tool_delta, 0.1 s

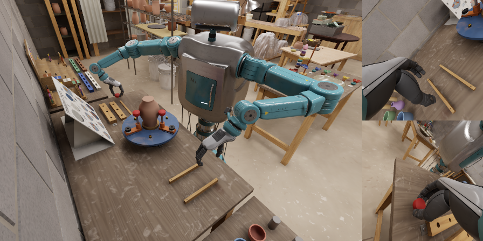R -433 666 1149, 0 100 0, 100 0 -5, 28, tips 16 24 124, 24 66 125, 7 67 126. L 125 534 465, -1 100 1, 90 0 44, 64, tips 15 -7 124, 24 -86 126, 6 -86 126. Base. Camera 706, 2 61 79, 100 -3 0

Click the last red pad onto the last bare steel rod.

R472528475500500497485t502527491i498488497m499485493 L500500500500500500499t500499500i500500500m500499500
